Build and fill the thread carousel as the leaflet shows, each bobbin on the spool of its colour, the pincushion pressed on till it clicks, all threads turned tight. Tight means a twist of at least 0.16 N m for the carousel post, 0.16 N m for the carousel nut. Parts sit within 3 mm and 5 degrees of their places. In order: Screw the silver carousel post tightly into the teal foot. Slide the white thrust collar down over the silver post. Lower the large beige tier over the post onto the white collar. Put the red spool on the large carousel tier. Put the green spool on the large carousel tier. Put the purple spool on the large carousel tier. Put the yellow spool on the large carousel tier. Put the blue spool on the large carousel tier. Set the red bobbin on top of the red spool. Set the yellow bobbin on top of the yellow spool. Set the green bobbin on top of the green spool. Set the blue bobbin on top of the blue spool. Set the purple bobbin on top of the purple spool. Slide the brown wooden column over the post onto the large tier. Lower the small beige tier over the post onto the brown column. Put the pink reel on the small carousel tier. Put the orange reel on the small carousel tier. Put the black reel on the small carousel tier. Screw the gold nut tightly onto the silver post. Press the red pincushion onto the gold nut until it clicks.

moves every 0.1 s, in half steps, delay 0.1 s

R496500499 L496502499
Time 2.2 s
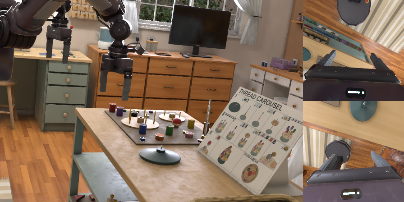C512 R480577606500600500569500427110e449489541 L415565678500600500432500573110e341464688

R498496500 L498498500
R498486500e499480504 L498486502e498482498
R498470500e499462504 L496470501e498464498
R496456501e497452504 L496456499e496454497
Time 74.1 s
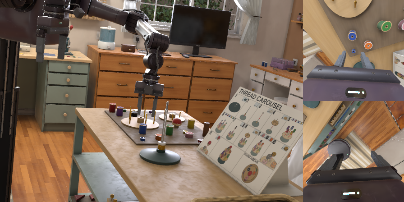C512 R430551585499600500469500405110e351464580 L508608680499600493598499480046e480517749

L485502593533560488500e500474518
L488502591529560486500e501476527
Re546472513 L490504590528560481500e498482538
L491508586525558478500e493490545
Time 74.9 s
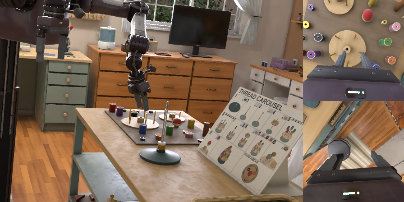C512 R430551585499600500469500405110e352463581 L506613717534592519549500413046e478511766

L492518519504514493500
L493510507501506496500
L494504501
hold
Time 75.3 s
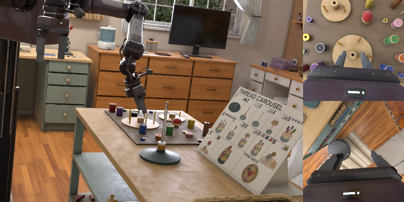C512 R430551585499600500469500405110e352463581 L506616721540590517539500408046e477512769

hold
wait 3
L495508497
L495516497
L493528496
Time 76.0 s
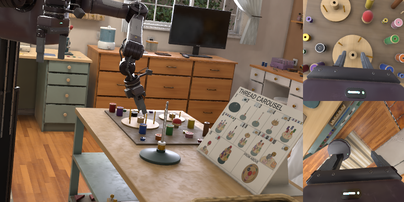C512 R430551585499600500469500405110e352463581 L506617721540590517540500408046e477513768

L493536496
L493536496
L493530496500500500460
L492520498500500500460
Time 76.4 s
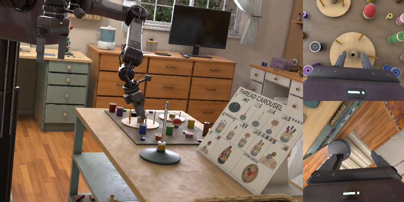C512 R431551585499600500469500405110e352463581 L505624721540590517540500408046e477517766

L494510499500500500460
hold
L494502499502500500461
hold
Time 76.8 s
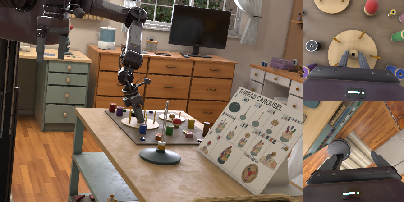C512 R430551585499600500469500405110e352463581 L505626721540590517540500408030e477518766

hold
hold
hold
L494486499
L494470499e500478510
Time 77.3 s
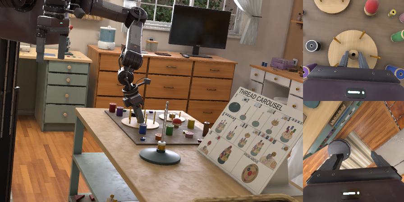C512 R431551585499600500469500405110e352463581 L505625721540590517539500408029e477517766

L496446497
L496432497
L495440497
L495460497
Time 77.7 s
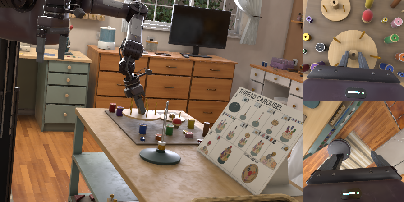C512 R430551585499600500469500405110e352463581 L505613721540590517539500408029e477510769

L496480497
hold
hold
hold
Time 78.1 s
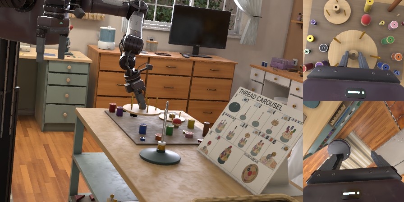C512 R431551585499600500469500405110e352463581 L505611721540590517539500408029e477509769

L493500496 B501499500
B505495500
B512486500
B520476501
B529467503
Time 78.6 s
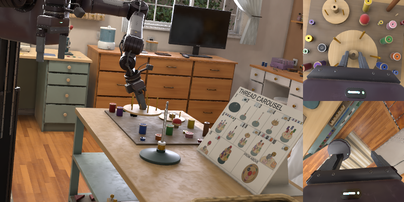C512 R431550582500600500468499405110e353464575 L507611717540590517539500408029e480509762

B537458504
B541453503
B542451501
B540453497
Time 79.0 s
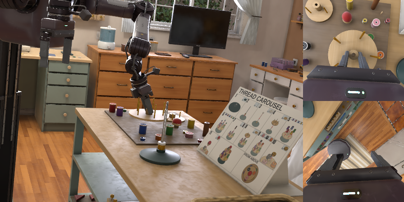C512 R442551558499600500469500405110e365464551 L516611694540590518540500408029e490509739

B538455497
B533460497
B529465497
B524472498
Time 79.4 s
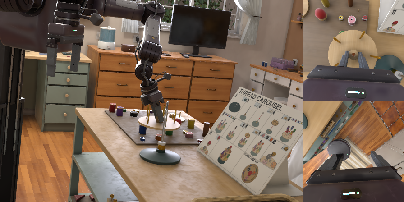C512 R451551534499600500469500405110e373464528 L526611670540590518539500408029e499509717

B518479499
R489498494 B510488499
hold
hold
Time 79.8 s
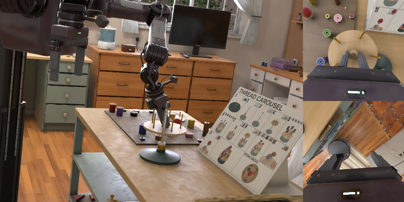C512 R455551524499600500468500405110e376463521 L530611660540590518539501408029e502509709

hold
hold
hold
hold
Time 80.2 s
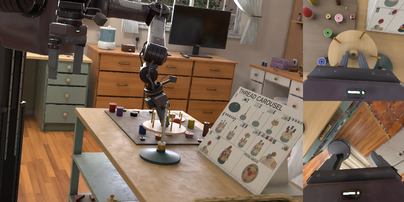C512 R454550526500600500468500405110e375463522 L529610661540590517539500408029e502509709

hold
hold
hold
hold
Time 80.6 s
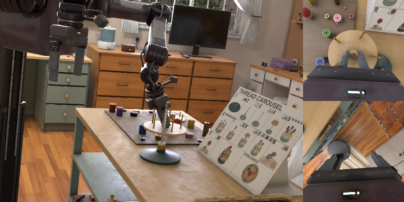C512 R454551525499600500468500405110e375463521 L530611660540590517539500408029e502509709

R491500494 L497486495
L496472491500502500500
L495454487
L493434482500504498500e496460509
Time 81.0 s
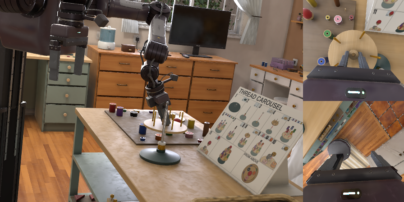C512 R455551525499600500468500405110e376463521 L530607660540590517538500408029e502506710

L492414478500504500500e494424501
L493402474502506500500e489406492
L492398468502508500500e482402488
L491404462500508500500e478414489
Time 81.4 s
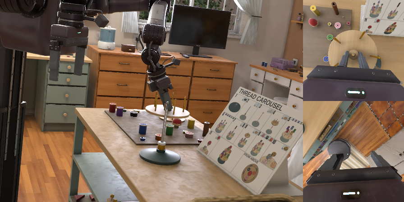C512 R455551525499600500468500405110e376464521 L529587655542590515534500406029e500487705

L492422447500512500500e483440484
L491444433500516500500e488456471
L490468416500520500500e496474458
L490488408500524500500e505494456
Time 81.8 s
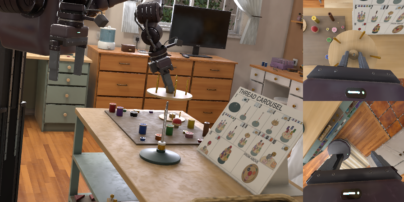C512 R455551525499600500468500405110e376464521 L528572643543590510524500403029e497474696

L488500418500522500500
L489504434500516500500
L492504458498510500500
L495500476498506500500
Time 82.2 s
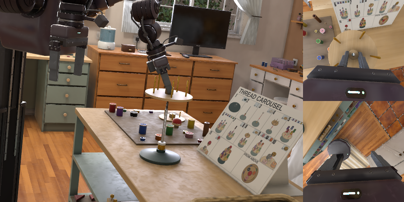C512 R455551525499600500468500405110e376463521 L527572627544590504510500400029e498474686

L494500491
hold
hold
hold
